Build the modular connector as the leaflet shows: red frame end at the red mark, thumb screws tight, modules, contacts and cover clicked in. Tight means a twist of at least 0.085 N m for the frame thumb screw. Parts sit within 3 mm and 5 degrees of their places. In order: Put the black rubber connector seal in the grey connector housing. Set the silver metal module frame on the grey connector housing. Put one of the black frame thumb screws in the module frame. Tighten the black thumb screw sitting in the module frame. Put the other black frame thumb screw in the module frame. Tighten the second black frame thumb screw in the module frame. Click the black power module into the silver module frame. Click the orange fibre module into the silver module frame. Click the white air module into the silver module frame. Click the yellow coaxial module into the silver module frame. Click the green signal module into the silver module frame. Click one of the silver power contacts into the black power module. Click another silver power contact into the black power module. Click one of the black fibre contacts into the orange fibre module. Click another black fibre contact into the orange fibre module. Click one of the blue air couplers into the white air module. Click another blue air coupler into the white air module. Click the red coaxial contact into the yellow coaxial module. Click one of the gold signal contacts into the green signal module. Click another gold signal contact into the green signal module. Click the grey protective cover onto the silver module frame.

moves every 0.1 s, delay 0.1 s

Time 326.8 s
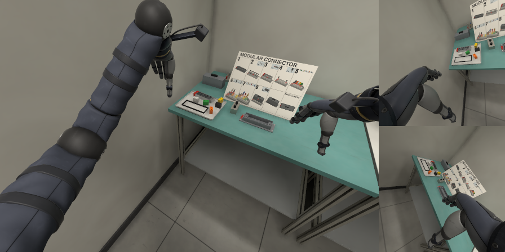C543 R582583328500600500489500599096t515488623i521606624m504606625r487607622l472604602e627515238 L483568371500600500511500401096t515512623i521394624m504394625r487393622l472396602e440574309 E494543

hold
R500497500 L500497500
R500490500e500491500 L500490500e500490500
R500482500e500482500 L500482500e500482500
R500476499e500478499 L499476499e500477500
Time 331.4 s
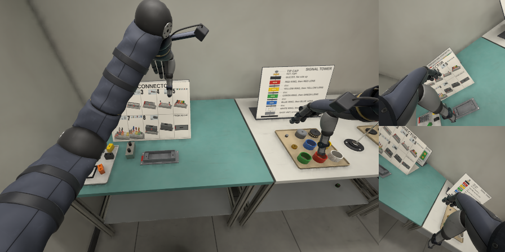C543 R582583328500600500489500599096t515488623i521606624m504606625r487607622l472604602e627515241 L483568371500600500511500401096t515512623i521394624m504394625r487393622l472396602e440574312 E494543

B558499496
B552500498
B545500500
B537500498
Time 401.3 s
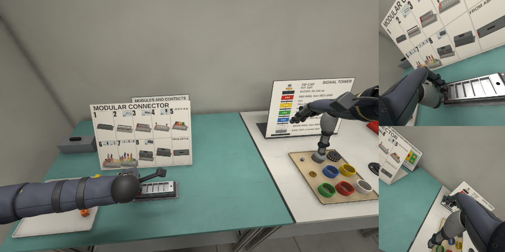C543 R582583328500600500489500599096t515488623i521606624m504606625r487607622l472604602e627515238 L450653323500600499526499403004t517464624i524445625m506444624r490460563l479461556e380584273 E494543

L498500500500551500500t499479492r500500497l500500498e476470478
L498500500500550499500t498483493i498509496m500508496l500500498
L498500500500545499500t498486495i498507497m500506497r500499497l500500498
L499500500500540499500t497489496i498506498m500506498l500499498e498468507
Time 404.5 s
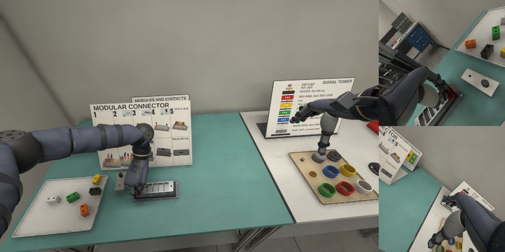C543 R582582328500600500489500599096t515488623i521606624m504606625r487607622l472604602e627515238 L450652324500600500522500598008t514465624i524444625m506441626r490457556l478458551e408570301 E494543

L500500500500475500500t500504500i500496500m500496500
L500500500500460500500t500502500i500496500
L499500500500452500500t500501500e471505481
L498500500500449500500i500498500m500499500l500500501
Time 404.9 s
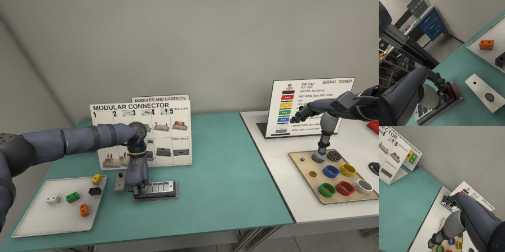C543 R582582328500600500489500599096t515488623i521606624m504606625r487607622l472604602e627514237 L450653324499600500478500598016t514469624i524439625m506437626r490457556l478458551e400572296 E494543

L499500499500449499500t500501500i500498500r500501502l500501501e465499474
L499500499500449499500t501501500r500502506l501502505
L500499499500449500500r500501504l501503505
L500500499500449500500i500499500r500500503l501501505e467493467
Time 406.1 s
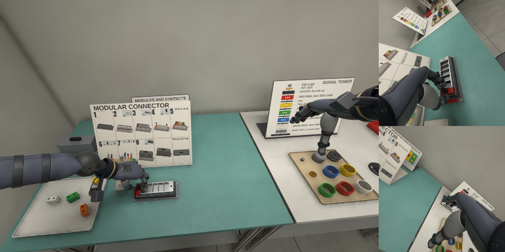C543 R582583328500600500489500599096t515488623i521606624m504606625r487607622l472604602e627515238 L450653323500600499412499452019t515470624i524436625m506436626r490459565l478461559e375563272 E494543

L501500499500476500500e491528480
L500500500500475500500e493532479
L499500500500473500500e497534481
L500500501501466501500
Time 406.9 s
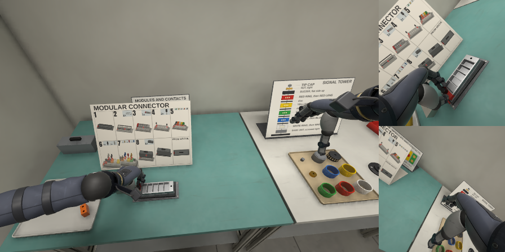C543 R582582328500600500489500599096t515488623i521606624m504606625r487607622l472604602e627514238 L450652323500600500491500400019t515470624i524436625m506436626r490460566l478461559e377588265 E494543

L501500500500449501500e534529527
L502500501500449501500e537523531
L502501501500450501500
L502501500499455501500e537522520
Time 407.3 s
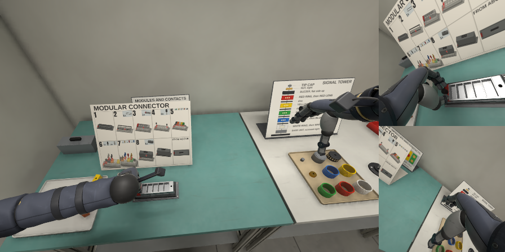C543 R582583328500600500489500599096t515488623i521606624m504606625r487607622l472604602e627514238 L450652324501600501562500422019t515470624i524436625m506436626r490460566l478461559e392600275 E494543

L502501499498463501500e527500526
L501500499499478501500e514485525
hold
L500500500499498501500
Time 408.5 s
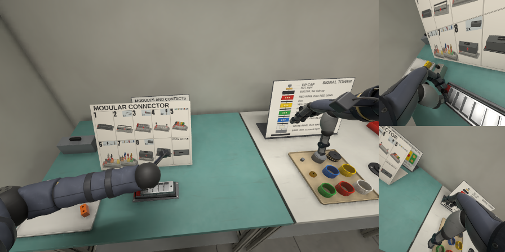C543 R582583328500600500489500599096t515488623i521606624m504606625r487607622l472604602e627514237 L450653323500600500583500445010t515467624i524442625m506442625r490460566l478461559e395596282 E494543

L499500499500549500500t503472488i497512495m499513494r500500497l501500497
L499500499500551500500t504464481i497517492m499516491
L498499500500551500500t502467483i498514493r500500497l501500497e465469474
L498499500500551499500t501469485i498514494m499515492r500500497
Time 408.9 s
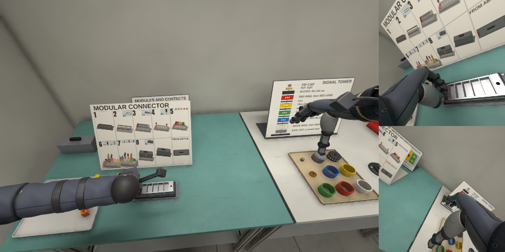C543 R582583328500600500489500599096t515488623i521606624m504606625r487607622l472604602e627514238 L450653323499600499535500406004t518463623i522444624m506444624r490460563l479461557e384587275 E494543

L499499501500551499500t500471486l501499498
L498500501500550499500t499474488i498512495m499513493r500500497l500500498e484471486
L498500501500544499500t498479491i499511496m501509496l500500498
L498500501500538499500t496483492i498509496m502508496r500499497l500500498
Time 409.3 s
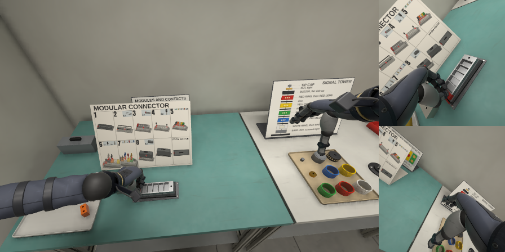C543 R582583328500600500489500599096t515488623i521606624m504606625r487607622l472604602e627514238 L450653323499600499454499411002t520461623i524444624m504445624r490460560l479460554e373572267 E494543

L500500501500534499500t494485494i498508497m501507497l500499498e505465517
L500500501500528499500t493488495i498506498m501506497
L500499501500521499500m500505498r500499499l500499499e512469522
Re502502500 L499500501500517500500t493488496l500499499e510481515
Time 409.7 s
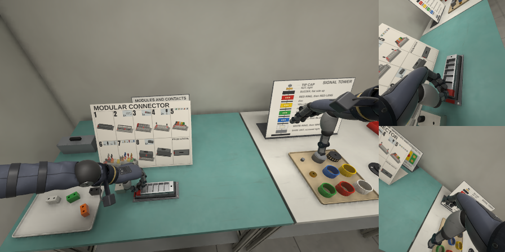C543 R582583328500600500489500599096t515488623i521606624m504606625r487607622l472604602e627514238 L450653323500600500419500441004t518462623i524444625m506444624r490459557l479459552e376558274 E494543

L499500502500517501500m500507497r500499499e503499506
L499500502500518501500r499499499
L499500503500522500500t496488495i499505498r499499499e496526493
L499500503500530499500t496489496m500506497r500499499e498536493
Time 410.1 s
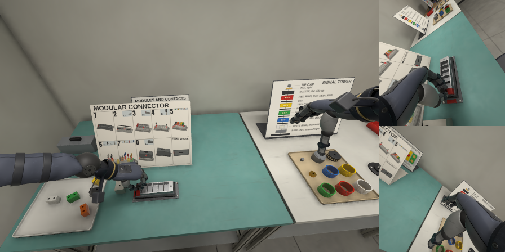C543 R582583328500600500489500599096t515488623i521606624m504606625r487607622l472604602e627515238 L450653323499600500408499460004t516463624i523444624m505443625r490458556l478459551e377559276 E494543

L499500502500537499500t496490496i499504499
L499500502500543500500t496489495i499504498m500507496r500499500
L500500503500548500500t496488495i499505498m500508496
L500500503500551500500t497487495i498506498m500509496
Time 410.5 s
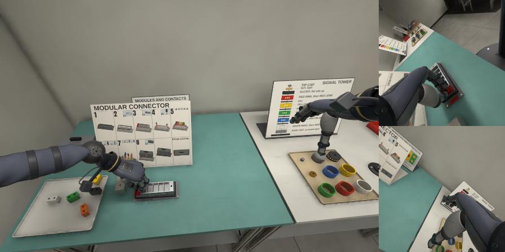C543 R582583328500600500489500599096t515488623i521606624m504606625r487607622l472604602e627515238 L450653323500600500402500520004t516463623i524444624m505443625r490457556l478459551e382572280 E494543

L501499502500551500500t498481493i498508497m500511495
L501499502500551500500t498480491i498510496m500512494e535502532
L501500502500551501500t498480492i498509496
L501499501500551501500t498482492e536498527
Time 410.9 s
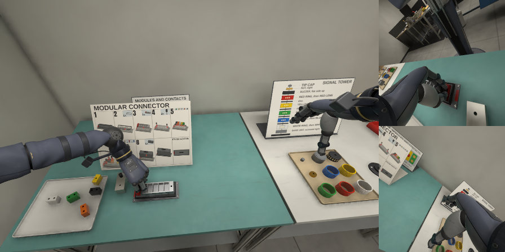C543 R582583328500600500489500599096t515488623i521606624m504606625r487607622l472604602e627515238 L450653324501600500442500582004t516462623i524444624m506443625r490457556l478459551e396573292 E494543

L501499501500551501500t498483493i498508497m500511494
L501499501500547501500t498484494i499507498m500511495e530491520
L501499500500540501500t497485494m500510495
L501499500500525501500t497486495i498506498m499509496
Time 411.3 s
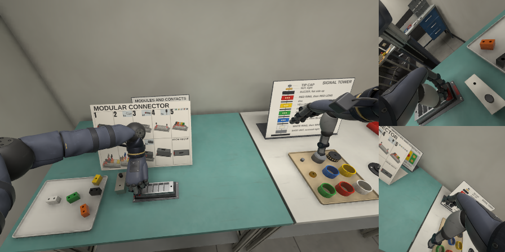C543 R582583328500600500489500599096t515488623i521606624m504606625r487607622l472604602e627515237 L450653324501600500509500600004t515462623i524445625m506442625r490457556l478459551e407571300 E494543

L500500500500510501500t498488495i498505498m499508496
Lt498489496i498504498
Lt498490496i499504498m500509496
L501499500t499490497m500508497
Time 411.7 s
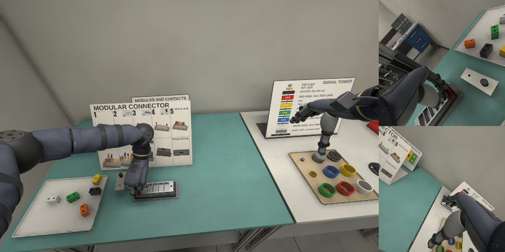C543 R582582328500600500489500599096t515488623i521606624m504606625r487607622l472604602e627515237 L450653324501600500524500597004t514463623i523445625m505442625r490457556l478459551e408570301 E494543

L501499500500499501500t499496499i500502500m500503499
L501500500500498500500t500501500i500499500m500499500
L500500500500495500500t500502500i500498500m500498500e498498499
L500500500500491500500t500503500i500497500m500497500e496498498
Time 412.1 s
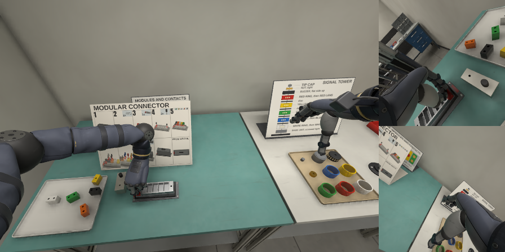C543 R582582328500600500489500599096t515488623i521606624m504606625r487607622l472604602e627515237 L450653324500600500522500597007t515464624i524444625m506441625r490457556l478459551e408570301 E494543

L500500500500477500500t500503500i500497500m500496500
L500500500500461500500
L499500500500452500500i499499500e472502483
L498500500500450500500i499499500
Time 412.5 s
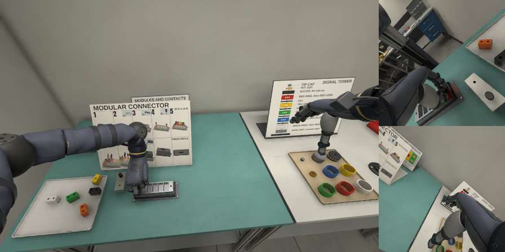C543 R582582328500600500489500599096t515488623i521606624m504606625r487607622l472604602e627515237 L450653324500600500480500598014t515467624i524440625m506437625r490457556l478459551e400572296 E494543

L499499499500449500500
L499500499500449500500e464500470
L499500499501450500500
L500500499501450500500i500501500e467493467
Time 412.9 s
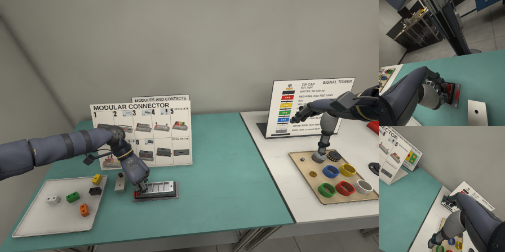C543 R582583328500600500489500599096t515488623i521606624m504606625r487607622l472604602e627515238 L450653324499600499418500558015t515468624i523439625m506437625r490457556l478459551e386572284 E494543

L500500499500449499500
L499500500500450500500e476487473
L500499499501460500500
L501499499501473500500e492484492
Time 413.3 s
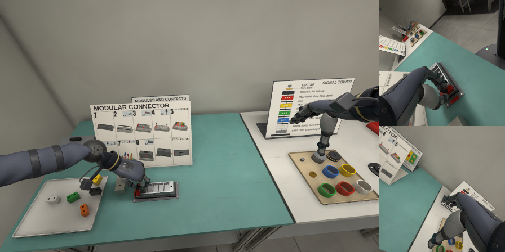C543 R582582328500600500489500599096t515488623i521606624m504606625r487607622l472604602e627515238 L450653324499600499401499488015t515468624i523439625m506437625r490457556l478459551e377567274 E494543

L500500500501480500500
L500501500500481500500e501480504
L500500500500481500500
L500499499500482500500
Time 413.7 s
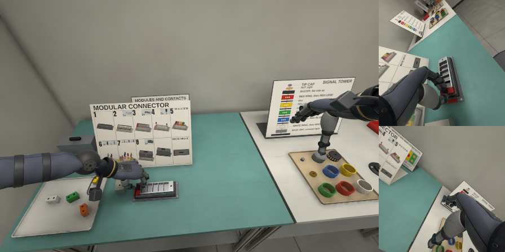C543 R582582328500600500489500599096t515488623i521606624m504606625r487607622l472604602e627515237 L450652324499600500409499458014t515468624i523439625m506437625r490457556l478459551e376558274 E494543

L501500498500482499500
L500500499500482500500i500499500
L499500500500481500500t500501500i501498500r500500503l501502503
L499500501500481500500t500502500i501497500r500501504l500502505
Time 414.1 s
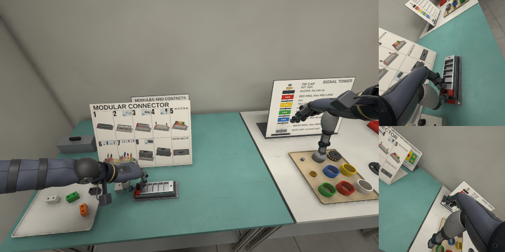C543 R582582328500600500489500599096t515488623i521606624m504606625r487607622l472604602e627515237 L450652323500600500424500435015t515468624i523439625m506437625r490457556l478459551e374563270 E494543

L500500501500480500500m501499500r500502507l500501503
L501500500500471501500r500501504l500501505e500524492
L500500500500460501500t500501501r500500503
L500500500501453500500r500500502l501500504e510529505
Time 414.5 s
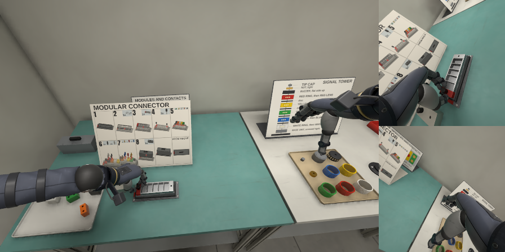C543 R582583328500600500489500599096t515488623i521606624m504606625r487607622l472604602e627515238 L450653323499600499453499412018t515470624i524437625m506436625r490459563l478461557e373574267 E494543

L501500500501451500500
L502500501501450500500r500501501
L501500501500449501500r500501501e532529527
L501501500499449501500r500501501
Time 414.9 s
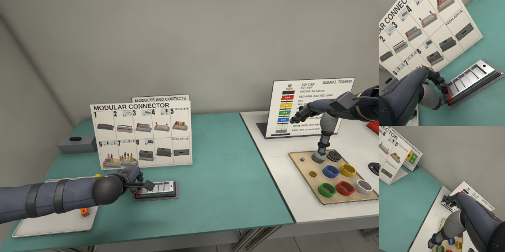C543 R582582328500600500489500599096t515488623i521606624m504606625r487607622l472604602e627515238 L450653324501600500524500403019t514470625i524437625m507436625r490459565l479461560e383587274 E494543

L501501500499449501500e538526526
L501501499499455501500
L501500499499464501500
L501501499499476501500e519511509
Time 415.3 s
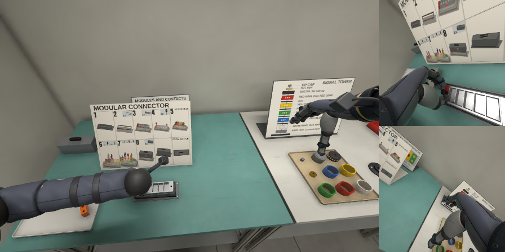C543 R582583328500600500489500599096t515488623i521606624m504606625r487607622l472604602e627515238 L450653324501600500581500441019t514470625i524437625m507436625r490460566l479461560e396597282 E494543

L501500499499487501500
Le504497506
L500500500500499500500
L500500500
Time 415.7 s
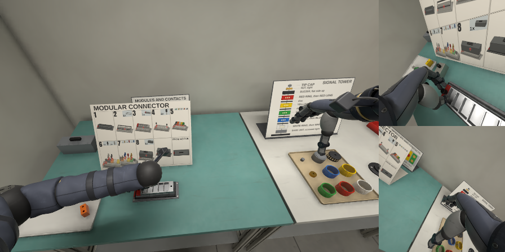C543 R582582328500600500489500599096t515488623i521606624m504606625r487607622l472604602e627515238 L450653323500600500590500456019t514470625i524437625m507436625r490460566l479461560e399597284 E494543

hold
Lt501497500m500502500
Lt501494500i500504500m500505500
L500501500500502500500
L500501500500505500500t500496500i500504500m500505500
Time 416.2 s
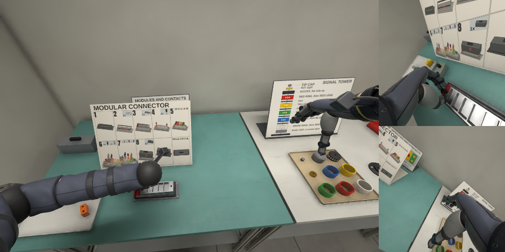C543 R582582328500600500489500599096t515488623i521606624m504606625r487607622l472604602e627515237 L450653323500600500590500456013t515467625i524439625m507439625r490460566l479461560e399597284 E494543

L499500500500508500500t500498499i500499500m500501500
L499500500500521500500t501489496i499503499m499504498r500500499l500500499
L499501500500538500500t502479492i498508497m499508495r500500497l500500497e473479489
L498500500500548500500t502474489i498511496m499511494
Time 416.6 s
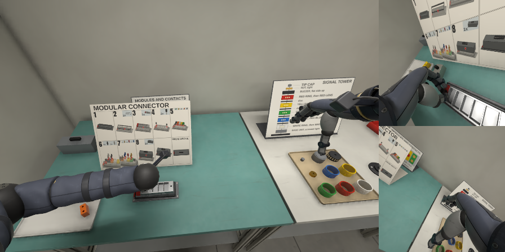C543 R582582328500600500489500599096t515488623i521606624m504606625r487607622l472604602e627515237 L450653323500600500577500436007t516464624i523442624m506442625r490460565l479461559e392592282 E494543

L498499500500550500500t502472487i498510496m500512494r500500497l501500497
L498499501500551500500r500500497e465470475
L498499501500551499500t499474488l501499498
L498499501500551499500t498475489m499511495r500500497l500500498
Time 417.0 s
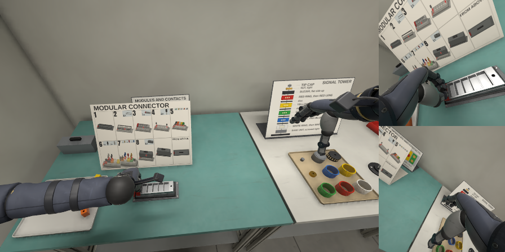C543 R582583328500600500489500599096t515488623i521606624m504606625r487607622l472604602e627515238 L450653323499600499513499401004t519462624i523443624m506443624r490460561l479461556e379581272 E494543

L499500501500551499500t498477490i499509497m499510496l500500498e480469483
L499500501500547499500t497479491i499508497m499509496r500499497l500500498
L499500501500542499500t496481492i499507497m500508496l500499498
L499500501500537499500t496483493i499506497m500507496e505463516
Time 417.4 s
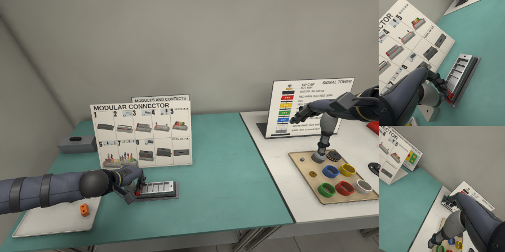C543 R582583328500600500489500599096t515488623i521606624m504606625r487607622l472604602e627515238 L450653323499600499445499417004t518462624i523443624m506443624r490460558l479460553e373568269 E494543

L499500502500527499500t496485494i499505498r499499499l500499499
L500499501500518499500t496484494i499506498l500499499
L501499501500514499500t497481492i498508497m500509496r500499499
L500499502500512500500t497480491i498509497m500510495r500498499l500499499e517475520
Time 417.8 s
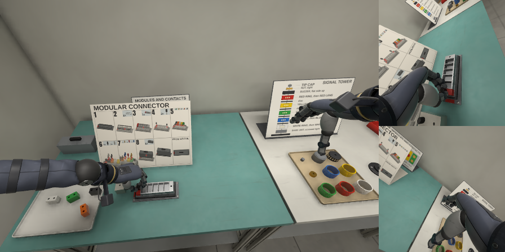C543 R582582328500600500489500599096t515488623i521606624m504606625r487607622l472604602e627515238 L450653323500600499418500442004t517462624i523443624m506442624r490459557l478459551e378554277 E494543

L499499502501511501500t497482492i499507497m500509496
L500500502501512500500t497480491i499508497m500510496e500505500
L500500502500513500500
L500499502499513500500
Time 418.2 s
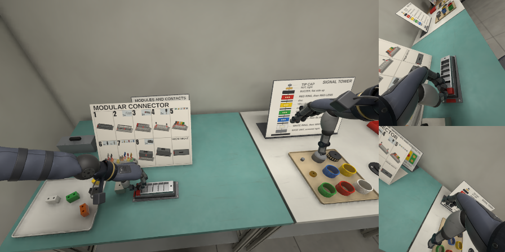C543 R582582328500600500489500599096t515488623i521606624m504606625r487607622l472604602e626515238 L449652323500600500409500458004t517462623i524443624m506442624r490457556l478458551e379553278 E494543

L500500502499521500500
L500500502500532500500e500527499
L500500501500539499500t496481492m499509496
L500500501500545499500e518516520
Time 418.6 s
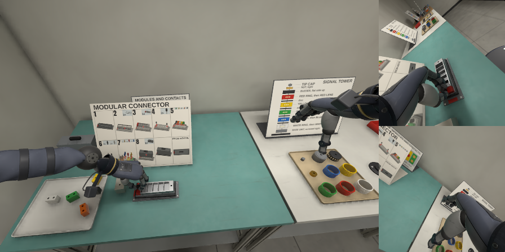C543 R582582328500600500489500599096t515488623i521606624m504606625r487607622l472604602e627514238 L450653324499600500400499493004t517462623i524443624m506442625r490457556l478458551e379564278 E494543

L500500501499550500500t495482493
L501500501499551500500
L501499501499551500500e535506532
L501499500500552500500t492485493m501506497
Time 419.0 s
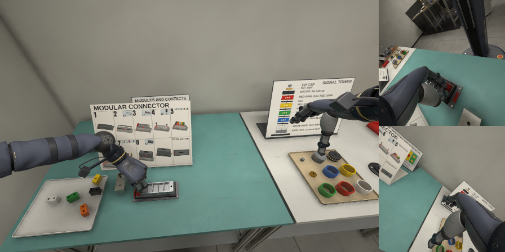C543 R582583328500600500489500599096t515488623i521606624m504606625r487607622l472604602e627515237 L450653324501600500420500560003t519460623i524442624m505444624r490457556l478458551e391568290 E494543

L501499499500552501500t490487494m501505497e537499527
L501499499500551501500t489488495m501504498
L500499499500549501500e531496519
L499499498499544501500m501501499
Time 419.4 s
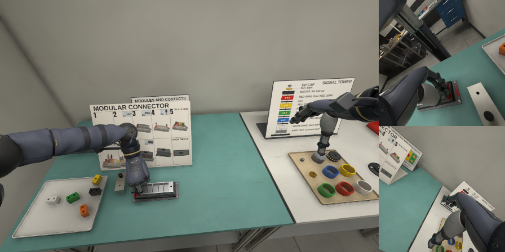C543 R582583328500600500489500599096t515488623i521606624m504606625r487607622l472604602e627515237 L450654324501600500475500597001t522459623i524441625m505446624r490457556l478458551e402569297 E494543

L499499498499534501500t486490495
L498498499500519501500t486492496i498509497m501497501
Lt486493496i498507497m501496501
L497498499500501500500i498510497
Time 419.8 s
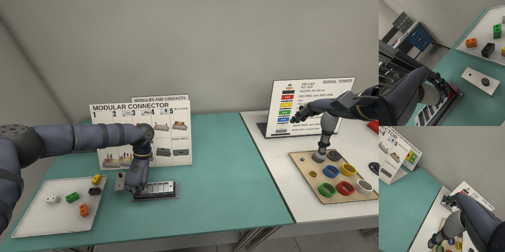C543 R582582328500600500489500599096t515488623i521606624m504606625r487607622l472604602e626515237 L450653324500600500524500597000t523458623i524440625m505449623r490457556l478458551e410567302 E494543

Li498510496
Lt486489495i498512495
Lt491489496i498511496m501497501
Lt490497499i499501500m500500498
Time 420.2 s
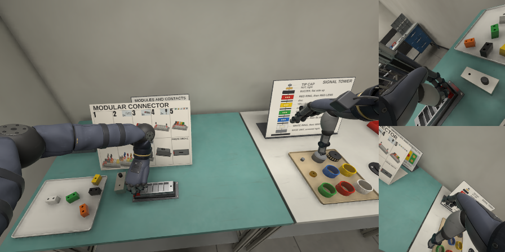C543 R582582328500600500489500599096t515488623i521606624m504606625r487607622l472604602e626515237 L450653324500600500525500597000t523459622i524440624m505449622r490457556l478458551e410567302 E494543

Lt491516504i499483504m499509483r500501502l500501501
Lt492533504i495466502m500511465r500503503l501502502
L497499499t497544500i495463500m500508461r500503506l501502506
Lt501535498i494472496m501499472r500501505l501502506
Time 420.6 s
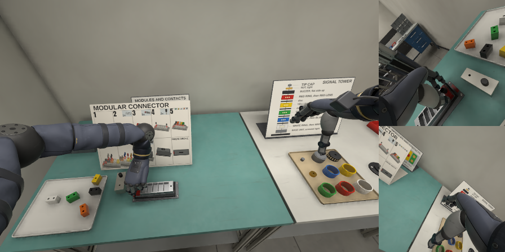C543 R582582328500600500489500599096t515488623i521606624m504606625r487607622l472604602e627515238 L450653324500600500525500597041t515490627i520408627m505460588r490460559l479460554e410567302 E494543

Li495486496m501497487l500501503
Lt500510498m501498495r500500502l500500502
Lr500500502l500500502
Lr500500502
